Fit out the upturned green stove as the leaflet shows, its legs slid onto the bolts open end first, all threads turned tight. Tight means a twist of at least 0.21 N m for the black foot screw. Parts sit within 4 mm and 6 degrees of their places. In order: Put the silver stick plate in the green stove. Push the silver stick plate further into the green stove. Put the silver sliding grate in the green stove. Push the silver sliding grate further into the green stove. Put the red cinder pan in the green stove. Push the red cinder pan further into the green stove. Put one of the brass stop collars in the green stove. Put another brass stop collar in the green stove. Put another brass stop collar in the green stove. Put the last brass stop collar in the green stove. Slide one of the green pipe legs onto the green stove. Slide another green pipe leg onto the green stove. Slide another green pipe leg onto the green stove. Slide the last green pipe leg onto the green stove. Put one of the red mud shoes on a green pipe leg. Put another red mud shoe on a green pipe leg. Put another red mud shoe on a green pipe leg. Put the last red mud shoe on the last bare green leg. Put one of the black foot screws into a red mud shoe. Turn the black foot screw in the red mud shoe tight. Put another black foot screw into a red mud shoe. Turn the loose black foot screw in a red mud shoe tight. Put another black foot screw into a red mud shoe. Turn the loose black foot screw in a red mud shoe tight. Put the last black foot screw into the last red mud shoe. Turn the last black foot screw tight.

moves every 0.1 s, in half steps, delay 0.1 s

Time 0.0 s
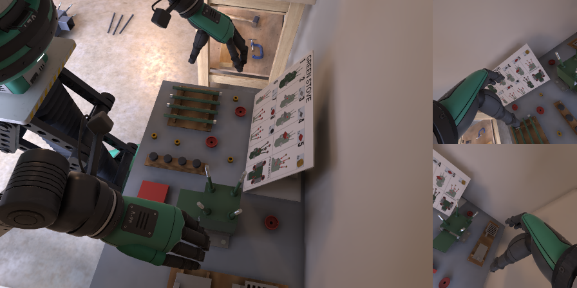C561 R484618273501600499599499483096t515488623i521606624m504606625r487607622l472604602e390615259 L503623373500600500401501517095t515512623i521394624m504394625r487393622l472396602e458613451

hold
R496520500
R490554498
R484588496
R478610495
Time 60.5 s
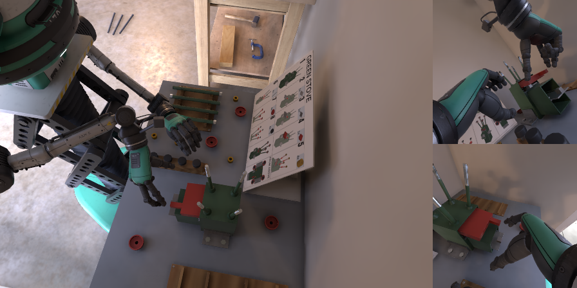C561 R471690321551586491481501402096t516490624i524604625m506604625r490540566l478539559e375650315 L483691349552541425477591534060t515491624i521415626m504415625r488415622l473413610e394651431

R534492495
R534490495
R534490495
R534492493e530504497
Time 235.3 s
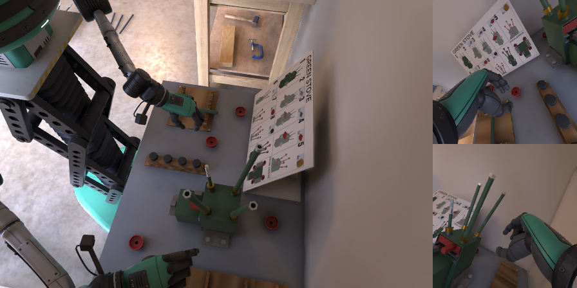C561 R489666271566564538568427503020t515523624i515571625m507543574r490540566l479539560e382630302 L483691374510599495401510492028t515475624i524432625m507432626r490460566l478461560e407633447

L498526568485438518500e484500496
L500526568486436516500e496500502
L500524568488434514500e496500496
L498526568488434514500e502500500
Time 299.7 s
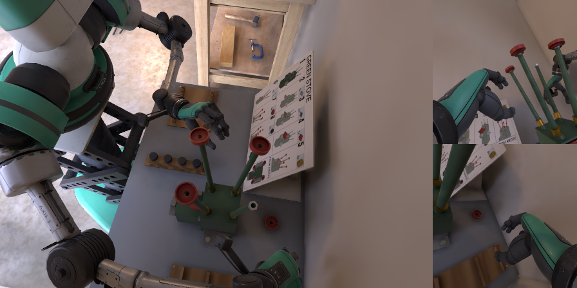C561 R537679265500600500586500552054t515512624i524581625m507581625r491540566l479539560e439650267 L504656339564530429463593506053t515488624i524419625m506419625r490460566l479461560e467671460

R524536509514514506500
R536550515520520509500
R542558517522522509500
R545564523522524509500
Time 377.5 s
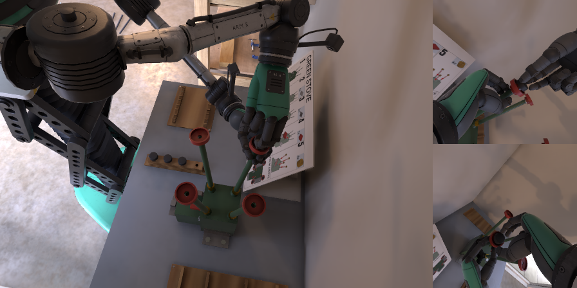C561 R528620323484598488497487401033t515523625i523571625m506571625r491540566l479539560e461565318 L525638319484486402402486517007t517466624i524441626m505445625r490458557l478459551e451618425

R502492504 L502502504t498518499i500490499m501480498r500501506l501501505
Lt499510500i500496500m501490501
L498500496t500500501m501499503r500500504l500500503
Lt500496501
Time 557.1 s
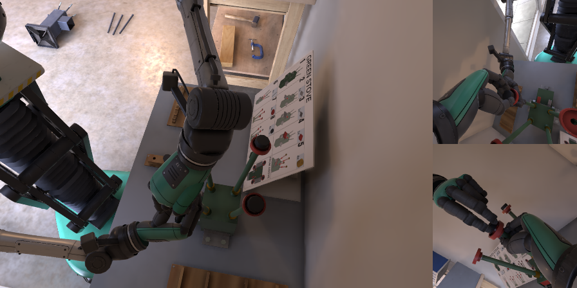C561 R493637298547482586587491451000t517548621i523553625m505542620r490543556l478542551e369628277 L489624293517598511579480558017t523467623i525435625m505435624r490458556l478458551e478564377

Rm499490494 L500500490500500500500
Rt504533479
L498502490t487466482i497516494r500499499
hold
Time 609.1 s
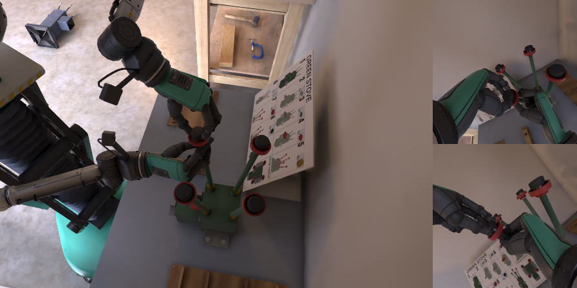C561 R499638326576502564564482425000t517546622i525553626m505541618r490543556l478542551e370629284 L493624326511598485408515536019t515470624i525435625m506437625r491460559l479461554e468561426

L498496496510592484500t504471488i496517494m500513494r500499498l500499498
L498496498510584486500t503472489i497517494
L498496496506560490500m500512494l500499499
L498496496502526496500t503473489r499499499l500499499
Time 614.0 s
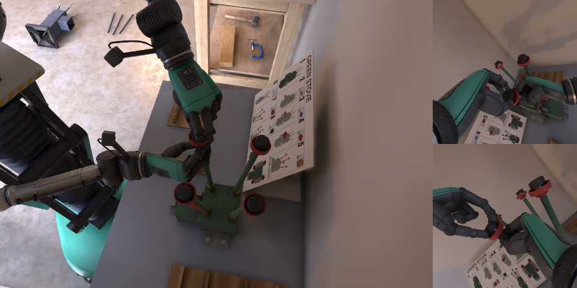C561 R499638326576502564564482425000t517546621i525553626m505541618r490543556l478542551e370628284 L494624326511598484447520582021t517472624i524434626m506436626r490458556l478459551e461560435

L492496500492430510500i500498500m499498500
L490496498488408514500t500501499i500498499m499498499
L490496496488396516500t500503499i499497499m499497499
L492498494488392516500t500504500i499497500m499497500
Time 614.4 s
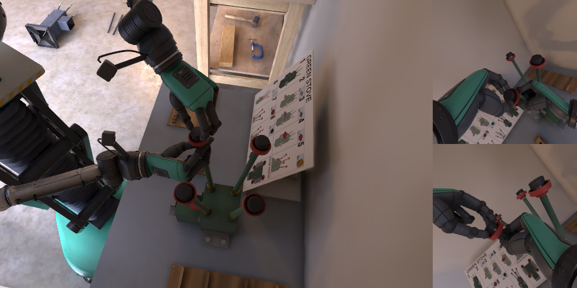C561 R499638326576502564564482425000t517546621i525553626m505541618r490543556l478542551e370628284 L493624327510598484411517543025t516473624i524431625m504434625r490459557l478460552e467562427

L492498492488392516500m500497500r500500502l501500501e553504396
L490500494490392516500t499502500i500501500m501498500r500501504l501501502e545500389
L490498494491392518500t499501500m502499500l501501505e533506395
L492496494491394518500r500500506e521514407
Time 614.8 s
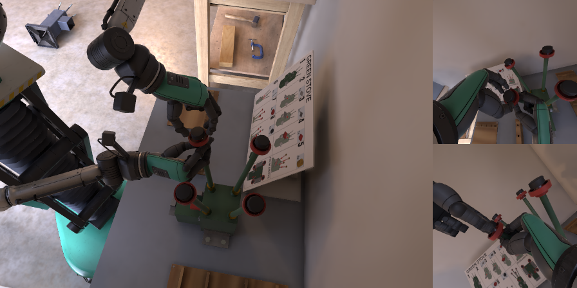C561 R499638326576502564564482425000t517546621i525553626m505541618r490543556l478542551e370629284 L493624327511598483407504463031t516477624i523429625m505431625r490460559l479461554e477563406

L492502494491394518500e514520424
L492500494492414514500l500500502e506520444
L492500496498456508500r500500502l500500502e503508472
Le502498492
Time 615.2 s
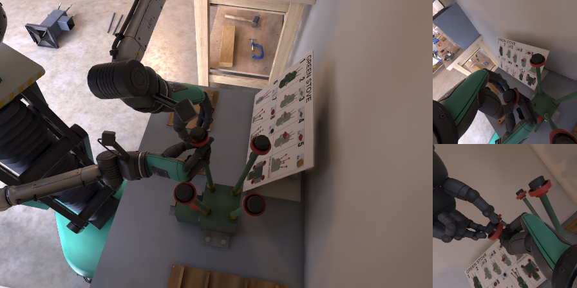C561 R499638326576502564564482425000t517546621i525552626m505541618r490543556l478542551e370629284 L493624326512598483451491413031t516477624i523430625m506430625r490460564l479461558e478566394

Re492502492 Lt499499500
L494494496l500500501
L494496494500500500500
L494500496
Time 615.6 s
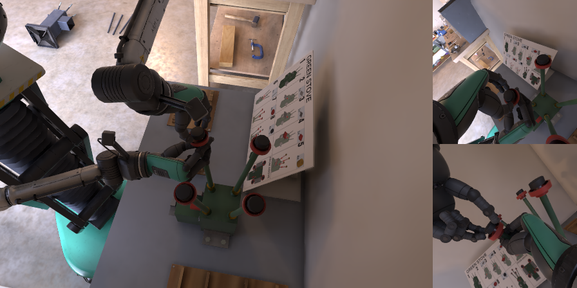C561 R499638326576502564564482425000t517546621i525553626m505541618r490543556l478542551e370629284 L493624326512598484452491413031t515476624i523430625m506430625r490460565l479461559e479565394

Lt500497500i500504500m500505500
L496496494502506498500
L498496494502510498500i500504500m500505500
L496496494502516498500t500498501i500499500m500504500
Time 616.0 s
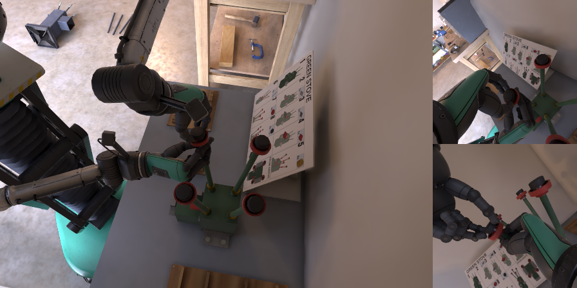C561 R499638326576502564564482425000t517546621i525553626m505541618r490543556l478542551e370629284 L493624326511598484449492414025t515474624i524432625m506435625r490460566l478461560e479565394

L496496496504534494500t500498501m501500500
L496498496508568488500t500497501
L496498496510592484500t500499500m500501500
L496496498511600482500t501485495i499508498m499510496r500500499l501500499
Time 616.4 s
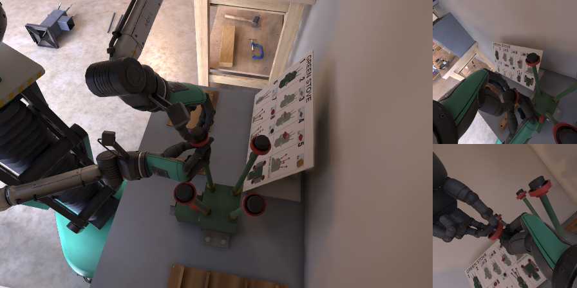C561 R499638326576502564564482425000t517546621i525553626m505541618r490543556l478542551e370629284 L493624326511598484421499438025t515473625i524431625m507434626r490460566l478461560e477563402

L496496498511602482500t503469488i498516496m499518493r500500497l501500497e474486587
L496496498511602482500t505457479i498521493m499523489
L498496498512602484500i498519493r500500497l501500497
L498496498514602484500t505458478i497520493r500500497l501500497
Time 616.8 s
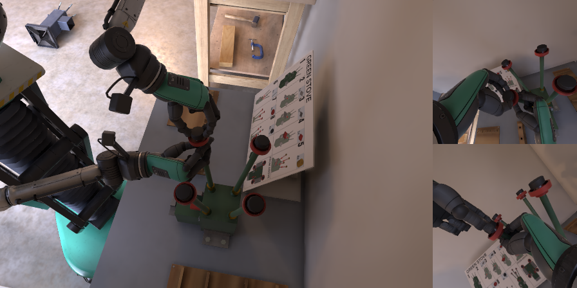C561 R499638326576502564564482425000t517546621i525553626m505541618r490543556l478542551e370629284 L493624326511598484403514521018t517470624i524435625m502439625r490460563l479461557e470562422

L500496500511598482500t503459479i497519493
L500496500510590484500t501461481m504517491r500500497l500500498
L500496500510582488500t499465484i498518494m505515492r500500497l500500498e471492539
L500496498504554492500t498469487i498516495m504514493
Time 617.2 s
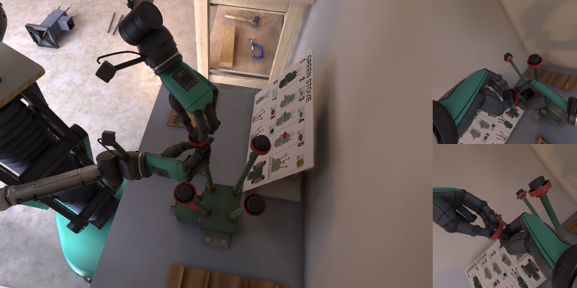C561 R499638326576502564564482425000t517546621i525553626m505541618r490543556l478542551e370629284 L493624326511598485435519574017t518469624i524434625m502439625r491460560l479461554e462561435

L500496496500520496500t497473489i498514496m502514494r499499498l500499498
Lt496476491i497512496m501512494
Lt495479492i497510497m501511495
L498496496t496483494i498509498m501509496r500499499l500499499
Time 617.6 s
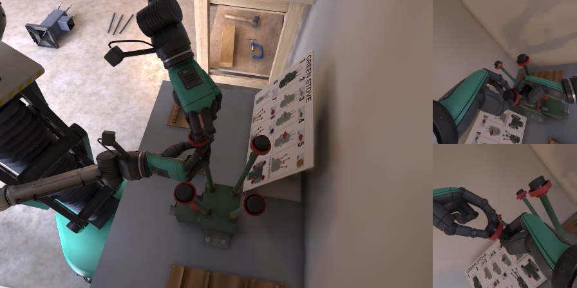C561 R499638326576502564564482425000t517546621i525553626m505541618r490543556l478542551e370628284 L494624326512598484449520584019t517470624i525434625m505437626r490459557l479460552e461561435

L498496496500496500500t499492498i499504499m500504498l500499500
L498496498498488502500t502500500i501500500m499500500r500501500l500501500
L494498498496460508500t502500500i500499500m499499500r500501501l500501501
L492496500492428512500t501500500i500498500m499499500
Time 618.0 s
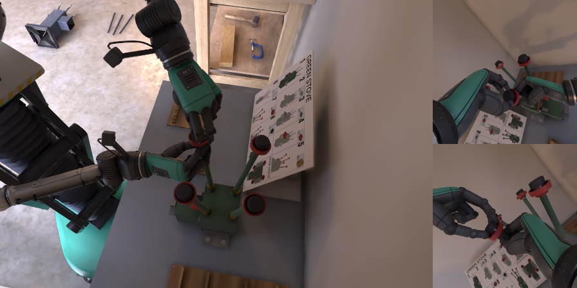C561 R499638326576502564564482425000t517546621i525553626m505541618r490543556l478542551e370628284 L494624327511598484442520579022t517472624i525433625m505436626r490460557l478460552e461561435

L490496498490408514500t501501500i500498500m500498500
L492496496488396516500t500504500i500496500m500496500
L492498494488392516500t499505500i499495500m501495500r500500502l501500502
L492498492488390516500t498503500i499497500r500499505l500499504e555502394
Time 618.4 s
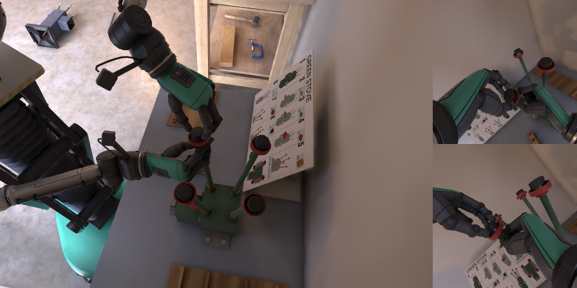C561 R499638326576502564564482425000t517546621i525553626m505541618r490543556l478542551e370628284 L493624327511598483403514522028t517474624i525429625m505433626r490460558l478460552e470563422

Re490506492 L490498492488392516500i499501500m501498499r500500505l501501505e545496391
L490498494491392518500i499503500r500500503l500501504e531508397
Re494496490 L492494494491392518500t499500500r500500502l501501503e521512409
L492502494491394518500r500500502l500500502e514518426
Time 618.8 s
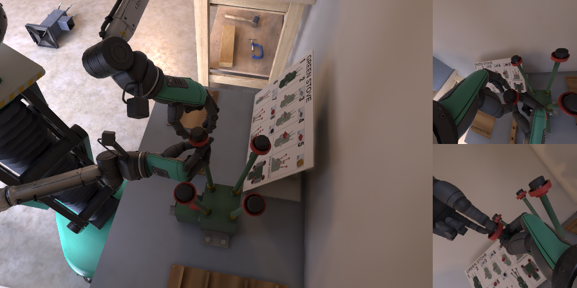C561 R499638326576502564564482425000t517546621i525553626m505541618r490543556l478542551e370628284 L493623326512598483423498436031t516477624i524430626m506430625r490460563l479461558e478564401

L492504494494418514500r500500502
L492496496498460508500r500500502
hold
hold
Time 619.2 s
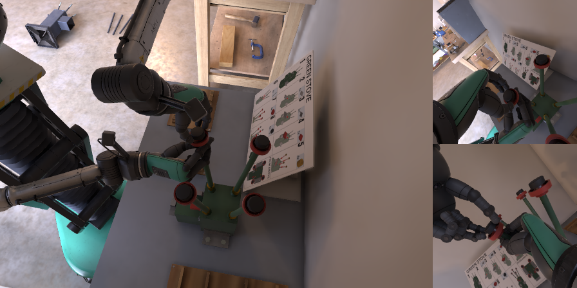C561 R499638326576502564564482425000t517546621i525553626m505541618r490543556l478542551e370629284 L493624326511598484452491413031t515477624i523430625m506430625r490460565l479461559e478567394

hold
L496498494502502500500t500495500i500505500m501504500
L498498492502506498500
L496496494502514496500t500495500i500506500m500505500
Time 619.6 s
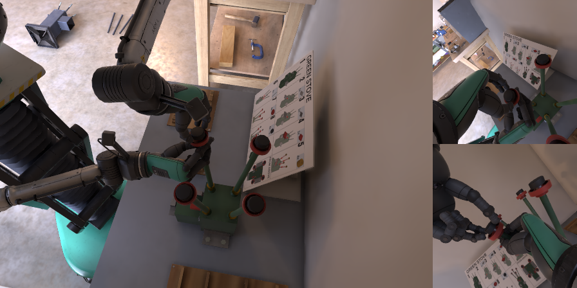C561 R499638326576502564564482425000t517546621i525553626m505541618r490543556l478542551e370629284 L493624326511598484451492413027t515474624i523432626m506432625r490460566l479461559e478567394

L494496496502524496500t500495500i500500499m500505500
L496496498506554492500t500499500i500503499m499500500
L496498496510586486500t501483495i499510497m500506497r500500499l500500499
L496498498511598482500t503470488i498517495m499513494r500500497l501500497e486480570
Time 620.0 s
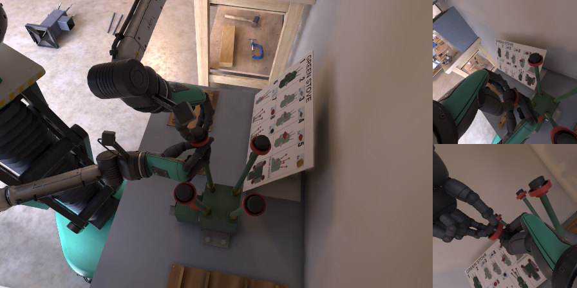C561 R499638326576502564564482425000t517546621i525553626m505541618r490543556l478542551e370629284 L494624326511598484426497432023t515473625i524433625m506434625r490460566l479461559e478565401

L496496498511600482500t505458478i497523492m499520491
L496496498511602482500m499519491r500500497
L498496500511602482500t505459479i496523492m500519491r500500497l501500498e459488597
L498496500511604482500l500500498
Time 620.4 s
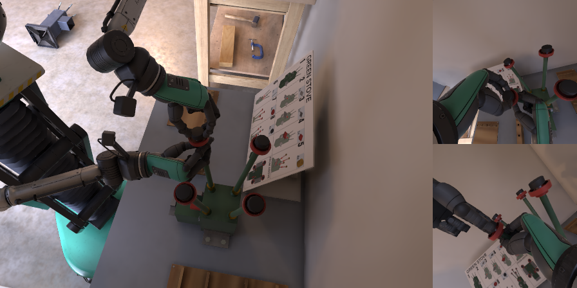C561 R499638326576502564564482425000t517546621i525553626m505541618r490543556l478542551e370629284 L493624326511598484401512503019t516470624i525435625m504436625r490460562l479461556e471562420

L500496500512602484500t504462481i497521492m501518491r500500497l500500498
L500496500512594486500t503466484i498520493m501516493r500500497l500500498
L498498498510586486500t501469487i498518494m501514494l500499498
L498496498506566488500t501474490i497515495m500512495r500499498l500499498e481492527
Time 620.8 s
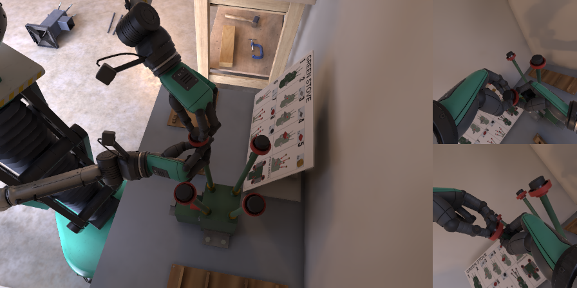C561 R499638326576502564564482425000t517546621i525553626m505541618r490543556l478542551e370629284 L493624326511598485431518570019t516470624i525435626m506435625r491460559l479461554e462562434

L498496498502532494500t500477491i497514495m500511495
Lt501479493i497513496r499499499l500499499
L498496498500500502500t501479493m500510496r499499499l500499499
L498496498t501475491i497515495m500512495
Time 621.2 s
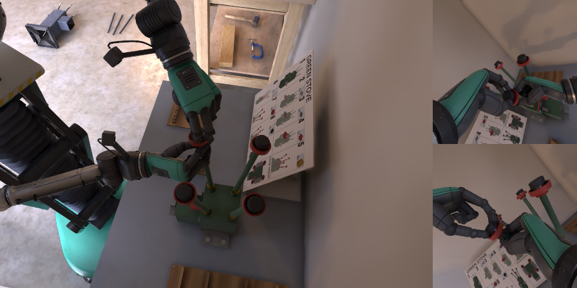C561 R499638326576502564564482425000t517546621i525553626m505541618r490543556l478542551e370628284 L494624326512598484449520584020t515471624i525435626m506435625r490459557l478459552e461561436

Lt502471488i497517494m499513494r500499499l500499499
L498496498500496500500t501483495i498509497m500508497
L498496498500492500500t500499500i500501500m500501500r500500501l500500501
L496496498498474504500t500501500i500499500m500499500r500501501l500501501
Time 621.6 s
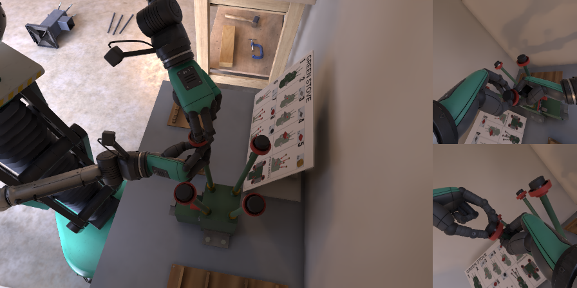C561 R499638326576502564564482425000t517546621i525553626m505541618r490543556l478542551e370628284 L494624326512598484447520583021t516471624i525434626m506435625r490458556l478458551e461561435

L494496500494440512500t500502500i500498500m500498500
L492496500490414514500t500502500i500498500m500498500
L492496498488398514500t500503500i499498500m500498500
L492496494488392516500t500504500i499497500m500497500
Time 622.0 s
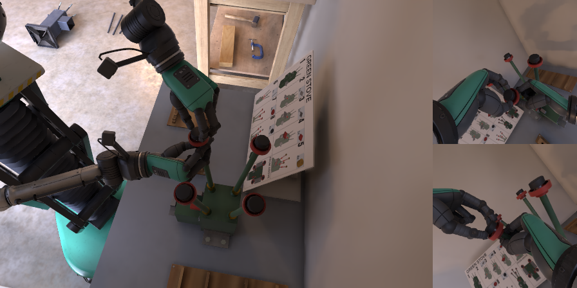C561 R499638326576502564564482425000t517546621i525553626m505541618r490543556l478542551e370628284 L493624327511598484414517548026t515473624i525431626m506433625r490459557l478459552e466562428

L492498492488392516500m500498500
L492500492489392518500i500499500r500500502l501500501e547504393
L492498494491392518500i500501500r500500504l500500503e537502393
L492496494490394516500r500501503l500501503e525510403
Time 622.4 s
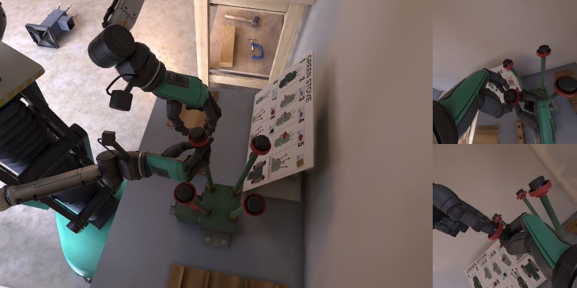C561 R499638326576502564564482425000t517546621i525553626m505541618r490543556l478542551e370628284 L493624327511598483405505469032t515477624i524428626m506430626r490459558l478459553e476563407

L492500494491394518500r500500502e516520416
L492500494491404518500r500500502l500500502e508520436
L492500494496442512500r500500502l501500502e505510464
Re490504492 Lr500500502e502502486
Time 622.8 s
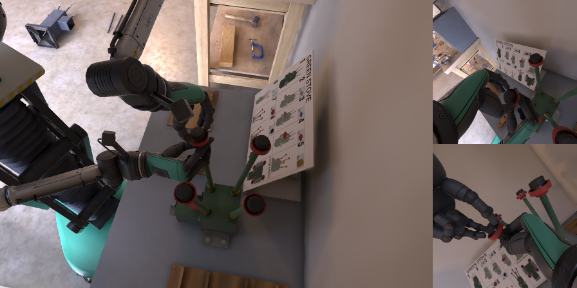C561 R499638326576502564564482425000t517546621i525553626m505541618r490543556l478542551e370629284 L493624326511598484451491413031t515477624i524430626m506430626r490460562l478460556e478566395

Lr500500502l500500502
Lr500500502l500500502
Lr500500502
Li499503500m500501500r500500502l501501502
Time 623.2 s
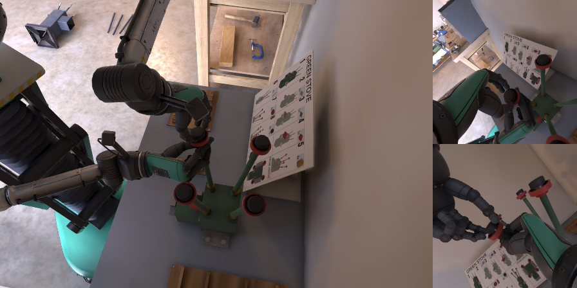C561 R499638326576502564564482425000t517546621i525553626m505541618r490543556l478542551e370629284 L493624327511598484452491413031t515477624i524430626m506430626r490460564l478460558e478567394

L496496494500502498500t500495500i499507500m500505500l501501501
L498496494500506498500i500507500
L498496494502510498500i500502499m500506500
L496496494502516496500t499500500i500504499m500501500
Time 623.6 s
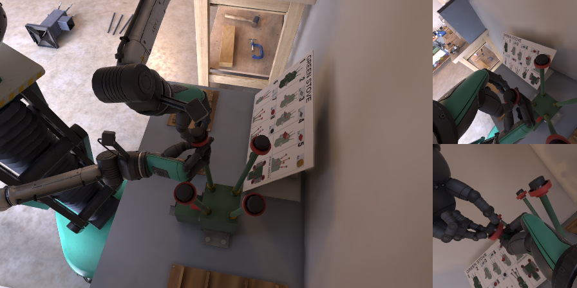C561 R499638326576502564564482425000t517546621i525553626m505541618r490543556l478542551e370629284 L493624326511598484450492414024t515473624i524433626m506435626r490460566l479461560e478566394

L494498494504536494500t502483495i498512497m500508497r500500499l500500499
L494498496508562490500t504467487i497520494m499515493r500500497l500500497
L496496496510578486500t505458479i496525490m499520489l501500497
L496496496510582486500t505460480r500500497e488482556
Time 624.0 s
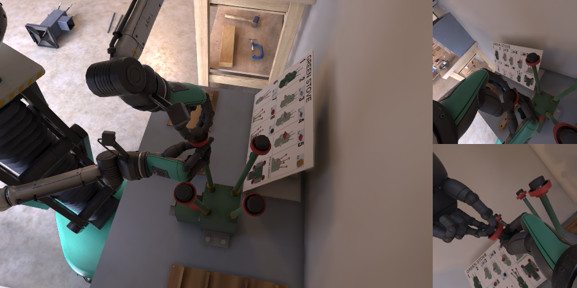C561 R499638326576502564564482425000t517546621i525553626m505541618r490543556l478542551e370629284 L494624326511598484418500442020t515471624i523435626m506436625r490460563l479461557e477565401

Re492502492 L496496498510582486500t505459480i497525490m499521490r500500497l501499497
L496496496510582486500t505461481m499520490e478484575
L496496498506560490500t505464483i498522491m500518491r500500497l500500498
L496496498502526494500t504469487i497519493m501514493r500500497l500500498
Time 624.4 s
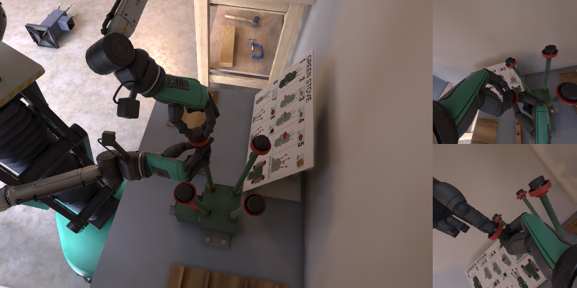C561 R499638326576502564564482425000t517546621i525553626m505541618r490543556l478542551e370629284 L493624326511598485401510491019t515471624i524436626m504438625r490460561l479460555e473562415

Lt503473490i497517495m501512495l500500498
L494496494500500500500t502477492i498515495m500510495r500499498l500499498
Lt502479493i498514496m500509496
Lt501483495i498512496m500508497
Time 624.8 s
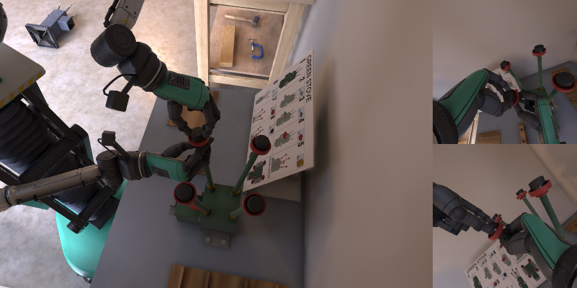C561 R499638326576502564564482425000t517546621i525553626m505541618r490543556l478542551e370629284 L494624326511598484401511497020t515471624i525435626m505437625r490459558l479459552e473562416

R483500482 L496496496500496500500t501491498i499506499m500504499
R481500481 L494496496500492500500t500499500i499500500m501500500r500501501l500501501
R477502477 L492496494498470502500t501500500i500499500m500499500
R475502473 L490498494494436502500t500500499i500498500m500498500
